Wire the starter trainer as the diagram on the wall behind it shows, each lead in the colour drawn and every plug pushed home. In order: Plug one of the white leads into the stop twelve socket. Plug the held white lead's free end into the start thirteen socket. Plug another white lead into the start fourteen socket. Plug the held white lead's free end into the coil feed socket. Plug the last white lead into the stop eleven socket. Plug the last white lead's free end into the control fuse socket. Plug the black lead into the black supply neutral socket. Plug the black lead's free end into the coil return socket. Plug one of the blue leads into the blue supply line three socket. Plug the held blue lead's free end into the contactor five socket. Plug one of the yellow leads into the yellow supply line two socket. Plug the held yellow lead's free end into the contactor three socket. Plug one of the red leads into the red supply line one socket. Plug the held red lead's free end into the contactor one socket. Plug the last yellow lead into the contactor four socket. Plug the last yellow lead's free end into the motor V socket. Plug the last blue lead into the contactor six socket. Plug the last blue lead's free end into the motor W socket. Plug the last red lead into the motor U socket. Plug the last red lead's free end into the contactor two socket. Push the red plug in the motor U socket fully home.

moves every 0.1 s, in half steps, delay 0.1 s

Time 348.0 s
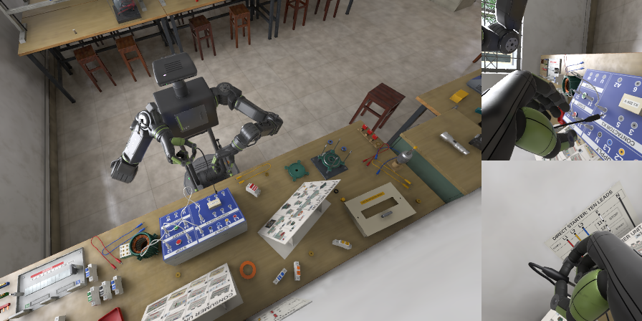C560 R456656344595525483482500402000t517536606i519556607m506545563r490543556l478542551e367701358 L472719365488581442598500480025t515473624i521433626m504433626r487433621l473431609e532723434

hold
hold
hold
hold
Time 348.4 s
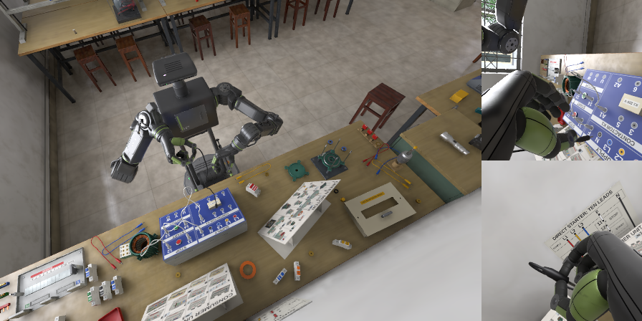C560 R456656344595525483482500402000t517536606i519556607m506545563r490543556l478542551e367701358 L472719365488581442598500480025t515473624i521433626m504433626r487433621l473431609e532723434

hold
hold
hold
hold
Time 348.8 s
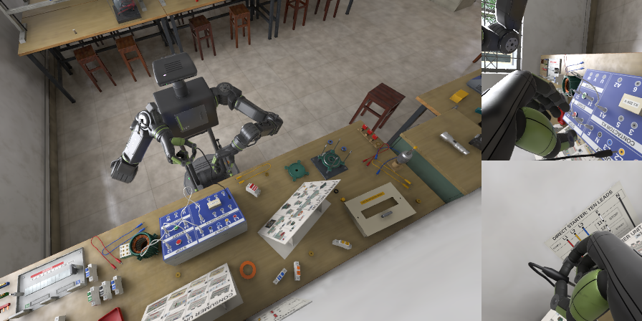C560 R456656344595525483482500402000t517536606i519556607m506545563r490543556l478542551e367701358 L472719365488581442598500480025t515473624i521433626m504433626r487433621l473431609e532723434

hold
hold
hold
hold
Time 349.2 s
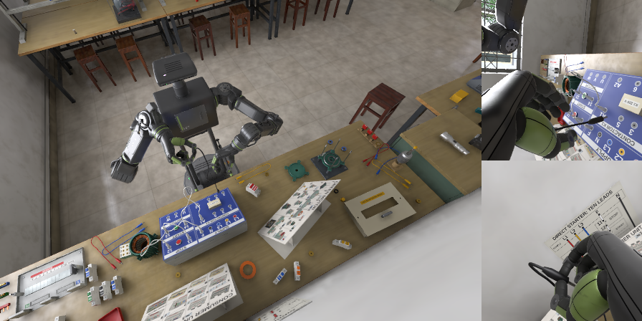C560 R456656344595525483482500402000t517536606i519556607m506545563r490543556l478542551e367701358 L472719365488581442598500480025t515473624i521433626m504433626r487433621l473431609e532723434

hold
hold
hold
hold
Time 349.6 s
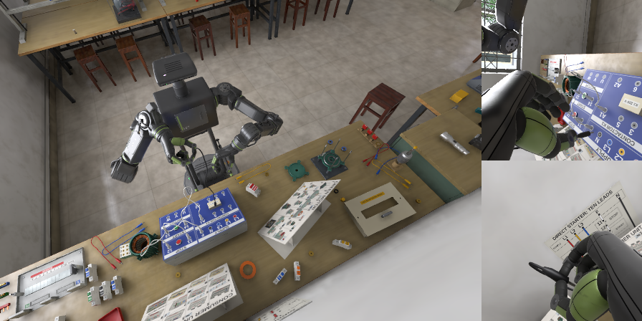C560 R456656344595525483482500402000t517536606i519556607m506545563r490543556l478542551e367701358 L472719365488581442598500480025t515473624i521433626m504433626r487433621l473431609e532723434

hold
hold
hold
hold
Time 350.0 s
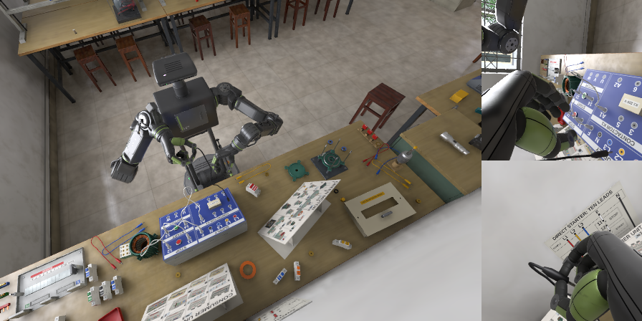C560 R456656344595525483482500402000t517536606i519556607m506545563r490543556l478542551e367701358 L472719365488581442598500480025t515473624i521433626m504433626r487433621l473431609e532723434

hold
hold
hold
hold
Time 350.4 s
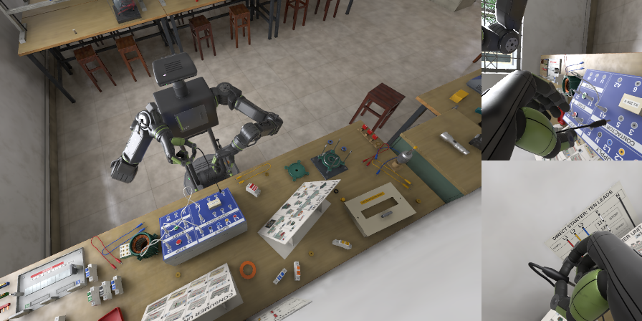C560 R456656344595525483482500402000t517536606i519556607m506545563r490543556l478542551e367701358 L472719365488581442598500480025t515473624i521433626m504433626r487433621l473431609e532723434

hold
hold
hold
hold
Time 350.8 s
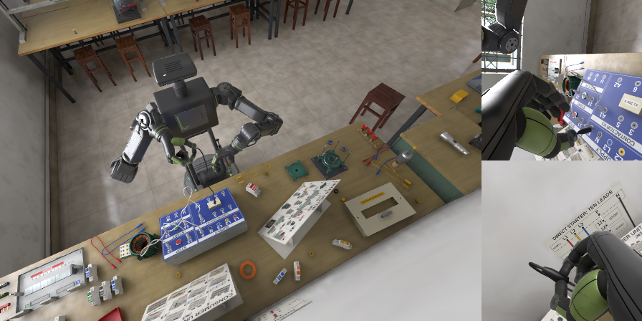C560 R456656344595525483482500402000t517536606i519556607m506545563r490543556l478542551e367701358 L472719365488581442598500480025t515473624i521433626m504433626r487433621l473431609e532723434

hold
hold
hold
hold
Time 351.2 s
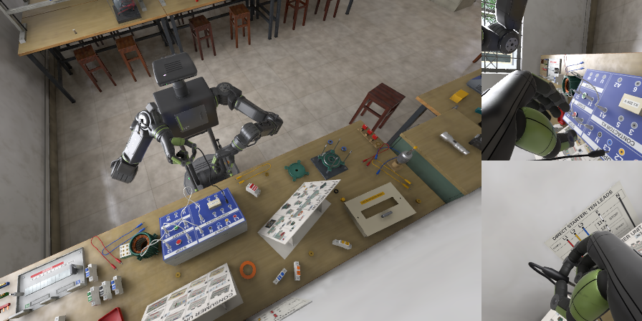C560 R456656344595525483482500402000t517536606i519556607m506545563r490543556l478542551e367701358 L472719365488581442598500480025t515473624i521433626m504433626r487433621l473431609e532723434

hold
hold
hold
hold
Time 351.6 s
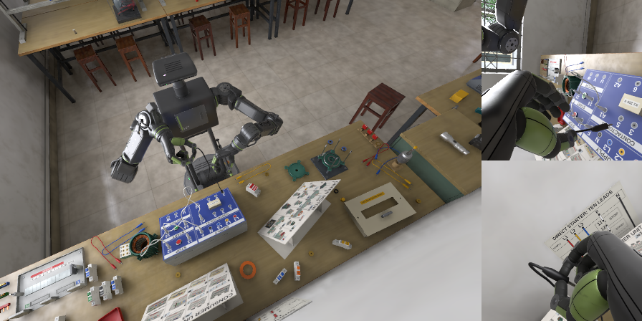C560 R456656344595525483482500402000t517536606i519556607m506545563r490543556l478542551e367701358 L472719365488581442598500480025t515473624i521433626m504433626r487433621l473431609e532723434

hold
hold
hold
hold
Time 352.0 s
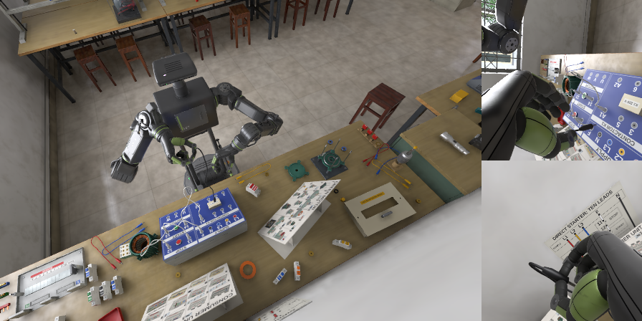C560 R456656344595525483482500402000t517536606i519556607m506545563r490543556l478542551e367701358 L472719365488581442598500480025t515473624i521433626m504433626r487433621l473431609e532723434

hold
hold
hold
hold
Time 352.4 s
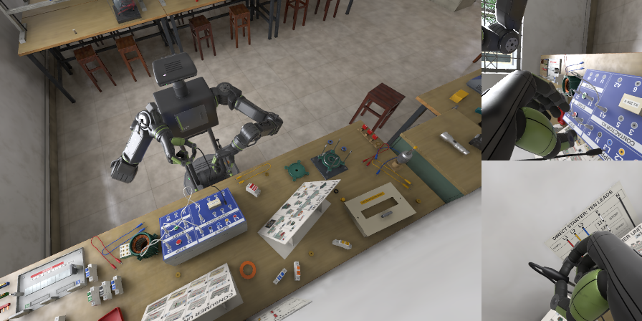C560 R456656344595525483482500402000t517536606i519556607m506545563r490543556l478542551e367701358 L472719365488581442598500480025t515473624i521433626m504433626r487433621l473431609e532723434

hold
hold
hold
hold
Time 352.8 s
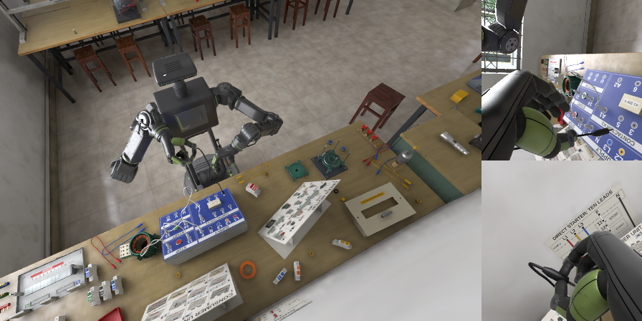C560 R456656344595525483482500402000t517536606i519556607m506545563r490543556l478542551e367701358 L472719365488581442598500480025t515473624i521433626m504433626r487433621l473431609e532723434

Rt503510495
hold
hold
hold
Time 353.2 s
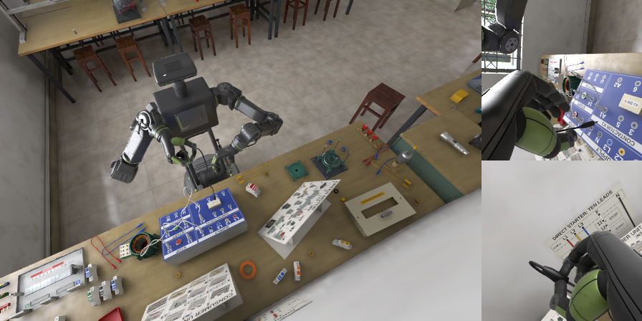C560 R456656344595525483482500402000t518536606i519556607m506545563r490543556l478542551e367701358 L472719365488581442598500480025t515473624i521433626m504433626r487433621l473431609e532723434

hold
hold
hold
hold
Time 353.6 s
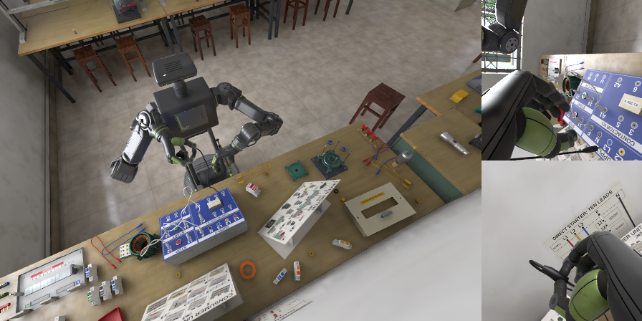C560 R456656344595525483482500402000t518536606i519556607m506545563r490543556l478542551e367701358 L472719365488581442598500480025t515473624i521433626m504433626r487433621l473431609e532723434

hold
hold
hold
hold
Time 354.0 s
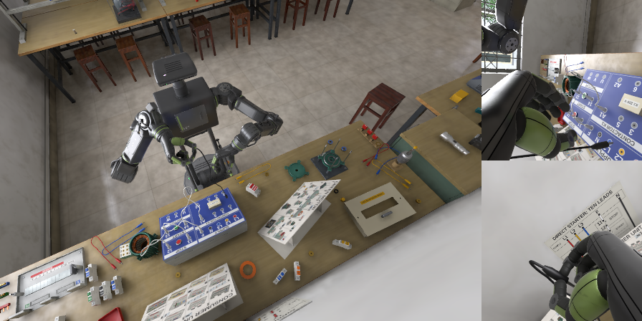C560 R456656344595525483482500402000t518536606i519556607m506545563r490543556l478542551e367701358 L472719365488581442598500480025t515473624i521433626m504433626r487433621l473431609e532723434

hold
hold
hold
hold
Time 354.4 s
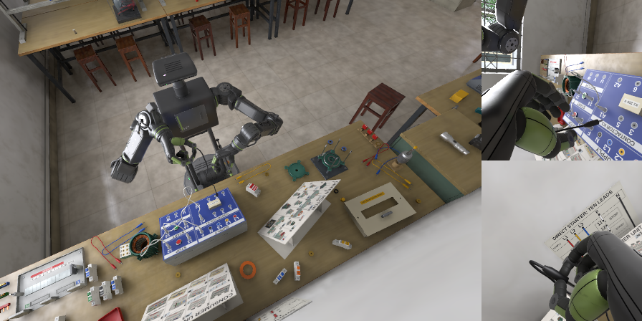C560 R456656344595525483482500402000t518536606i519556607m506545563r490543556l478542551e367701358 L472719365488581442598500480025t515473624i521433626m504433626r487433621l473431609e532723434

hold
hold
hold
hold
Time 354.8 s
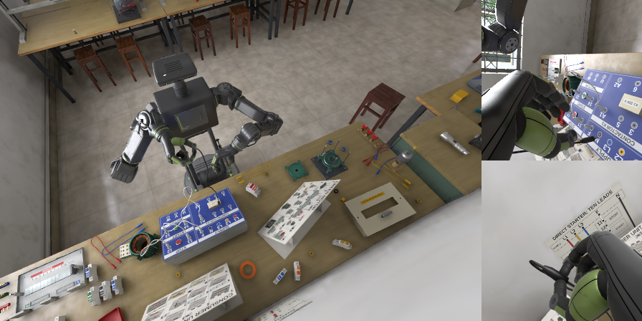C560 R456656344595525483482500402000t518536606i519556607m506545563r490543556l478542551e367701358 L472719365488581442598500480025t515473624i521433626m504433626r487433621l473431609e532723434

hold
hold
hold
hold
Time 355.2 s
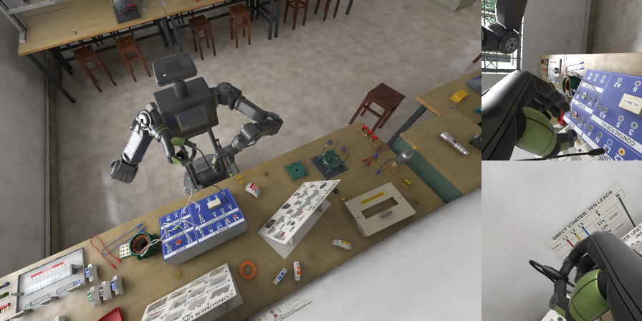C560 R456656344595525483482500402000t518536606i519556607m506545563r490543556l478542551e367701358 L472719365488581442598500480025t515473624i521433626m504433626r487433621l473431609e532723434

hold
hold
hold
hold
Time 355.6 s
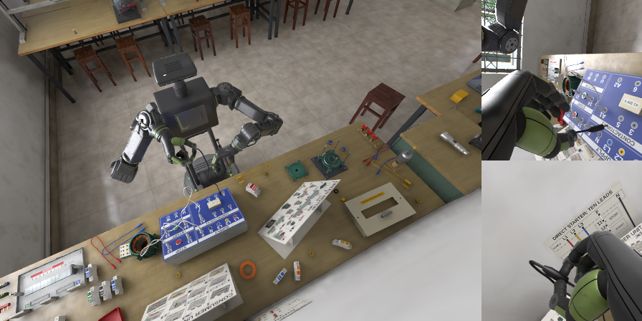C560 R456656344595525483482500402000t518536606i519556607m506545563r490543556l478542551e367701358 L472719365488581442598500480025t515473624i521433626m504433626r487433621l473431609e532723434

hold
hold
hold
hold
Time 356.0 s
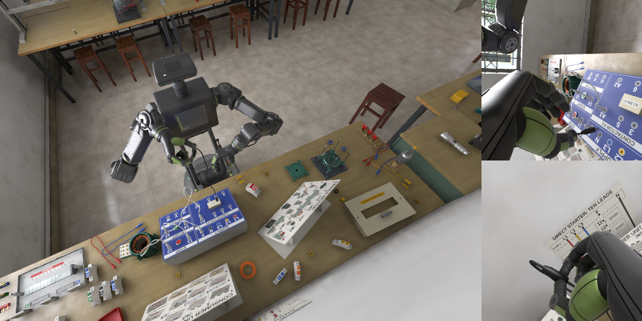C560 R456656344595525483482500402000t518536606i519556607m506545563r490543556l478542551e367701358 L472719365488581442598500480025t515473624i521433626m504433626r487433621l473431609e532723434

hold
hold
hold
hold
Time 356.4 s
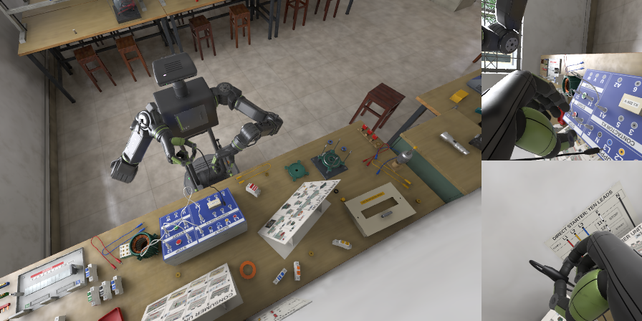C560 R456656344595525483482500402000t518536606i519556607m506545563r490543556l478542551e367701358 L472719365488581442598500480025t515473624i521433626m504433626r487433621l473431609e532723434

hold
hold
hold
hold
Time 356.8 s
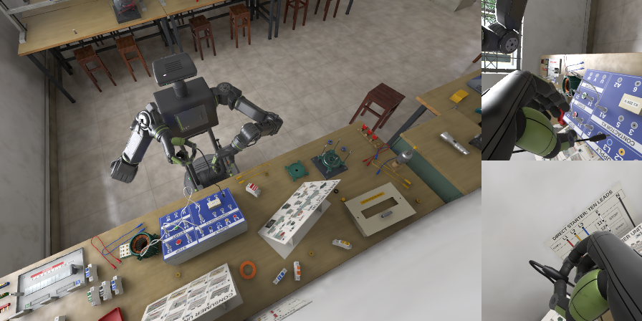C560 R456656344595525483482500402000t518536606i519556607m506545563r490543556l478542551e367701358 L472719365488581442598500480025t515473624i521433626m504433626r487433621l473431609e532723434

Rt500510495
hold
hold
hold
